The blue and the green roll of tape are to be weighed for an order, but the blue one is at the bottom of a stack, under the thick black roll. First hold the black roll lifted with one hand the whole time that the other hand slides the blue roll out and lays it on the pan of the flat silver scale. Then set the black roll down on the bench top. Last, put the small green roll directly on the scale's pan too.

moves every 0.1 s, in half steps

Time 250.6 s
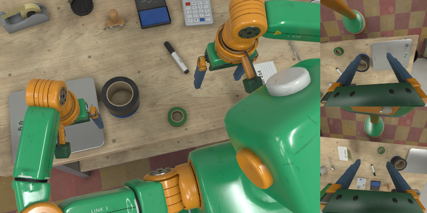C571 R534654319500600501402501478080e584606315 L455676296500600500402500478080e457623246

R504500498 L504500498
R504506498 L504504498
R504518498e497518501 L503518499e499518502
R503534499e497536501 L501534498e500536500
R501548498e497546501 L502546497e498546499
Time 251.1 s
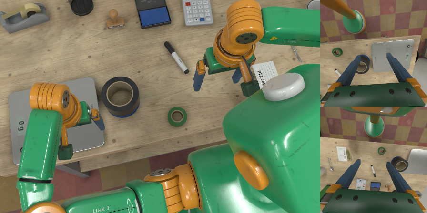C571 R534659319501600500403501478080e584610315 L455682296500600500402500478080e456627246

R501552498e499546502 L502550497e498548499
R504546498e499544502 L503546499e499546502
R504542498e500544500 L503542499e499544502
R504540498e498542499 L504540498e500542500
R504532498e495540497 L502530497e502538501
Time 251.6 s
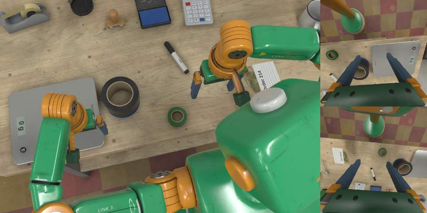C571 R534671319501600500403501478080e584621315 L455694296500600500402500478080e456639246

Re495526497 L502514497e502522501
hold
hold
hold
hold
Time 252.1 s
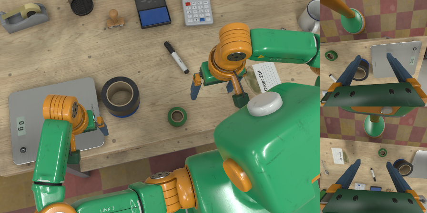C571 R534672319501600500403501478080e584624315 L455695296500600500402500478080e457642246

R499504497497504501476 L503500499
R493508496496510499500
R484516492491518499500
R476520489486526500500
R471522490483532501500
